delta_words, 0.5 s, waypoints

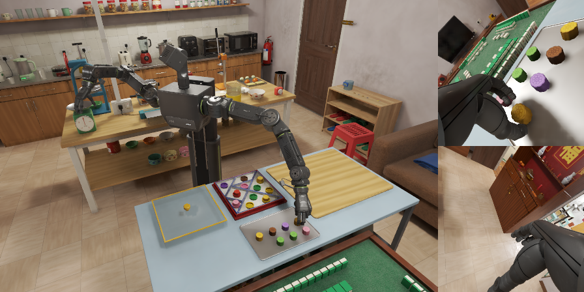R -746 534 1374, 0 100 0, -44 0 -90, 81, tips 13 -10 103, 18 89 104, 3 90 105, -11 90 102, -24 88 86. L 316 895 866, 0 100 0, -1 0 100, 43, tips 13 -10 105, 20 -66 105, 5 -67 105, -8 -34 56, -18 -33 50. Base. Camera 934, -2 50 86, 100 4 0

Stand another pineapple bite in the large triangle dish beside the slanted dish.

R right 0 L down 10 close 16t500492500i500508500m500510500r500500500l500500499 B500500500
